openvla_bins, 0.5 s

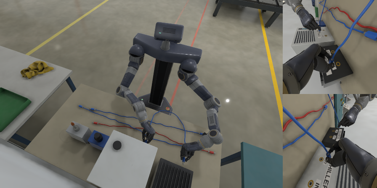R 31 315 945, -30 94 14, 93 32 -18, 3, tips 15 34 124, 16 60 125, 7 45 63, -10 43 56, -22 42 51. L 271 409 894, -30 95 13, 93 32 -18, 3, tips 16 -35 124, 15 -60 126, 7 -45 62, -10 -43 56, -22 -42 51. Base. Camera 1058, 4 -58 -81

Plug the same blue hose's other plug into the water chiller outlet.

126 132 127 127 128 129 0 128 128 128 128 128 128 128 128 128 128 128 128 128 128 128 128 128 128 128 128 128 0 128 128 128 128 128 128 128 128 128 128 128 128 128 128 128 128 128 128
